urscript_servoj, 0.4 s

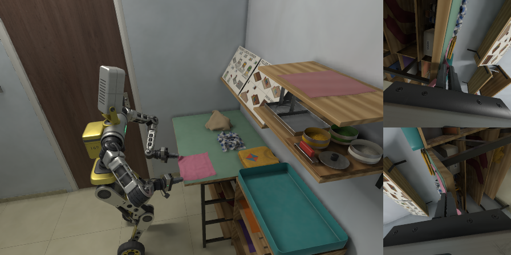R joints 58 58 -122 119 -56 -61 38, 412 -171 786, 91 34 -24, -26 0 -97, 2. L joints 52 30 -117 112 -46 -88 24, 415 55 800, 97 -21 -11, 11 0 99, 6. Torso joints 366. Base. Camera 359 -1208 1826, 12 84 -53, 99 -17 -5
servoj([1.0154, 1.0057, -2.1242, 2.0797, -0.9757, -1.0689, 0.6712]) # right
rq_move(251) # right
servoj([0.9158, 0.5188, -2.0495, 1.9564, -0.8110, -1.5323, 0.4217]) # left
rq_move(240) # left
set_torso([0.366])
set_base([0.000, 0.000, 0.0000])

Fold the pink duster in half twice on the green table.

rq_move(252) # right
servoj([0.9255, 0.5380, -2.0573, 1.9604, -0.7993, -1.4822, 0.4374]) # left
rq_move(252) # left
